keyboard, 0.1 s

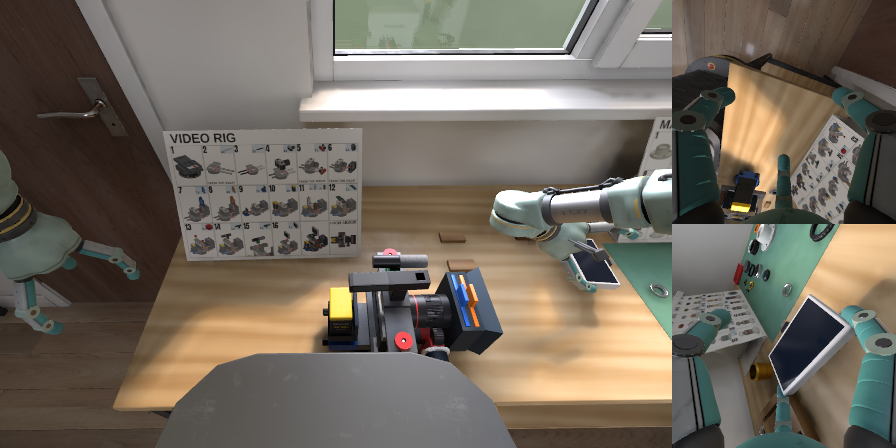R 546 538 387, 88 47 -5, -47 88 2, 134, tips 0 -72 147, 67 37 146, -67 37 146. L -401 439 251, 0 100 0, -77 0 64, 119, tips 0 67 146, 58 -34 147, -58 -34 147. Base. Head -1 49. Camera 629, 0 76 66, 100 0 0

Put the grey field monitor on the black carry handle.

R> x15 index -3 0 -1 middle 2 0 -1
